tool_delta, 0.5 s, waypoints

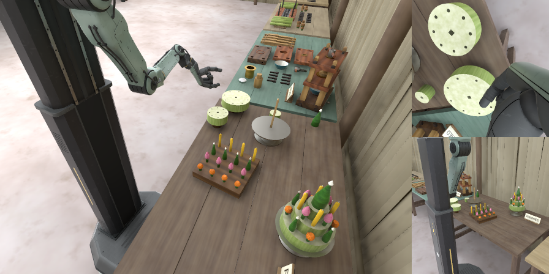R 83 623 1207, 99 7 15, -7 100 -1, 43, tips 20 13 149, 20 99 150, 8 53 90, -13 48 80. Base. Camera 847, 2 66 75, 100 -2 0

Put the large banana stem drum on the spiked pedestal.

R501650511501499499499t500500500i500500500m500500500r500500500
